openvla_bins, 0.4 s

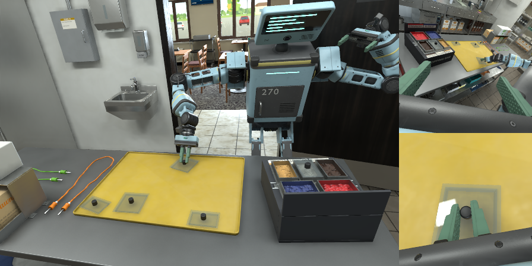R -75 134 1135, -12 96 -24, -97 -5 25, 18. L 711 -404 1078, -77 56 -31, -60 -48 64, 110. Base. Camera 653, -7 -89 -44

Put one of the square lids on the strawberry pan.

152 99 97 128 127 128 29 128 128 128 128 128 128 255 128 128 128
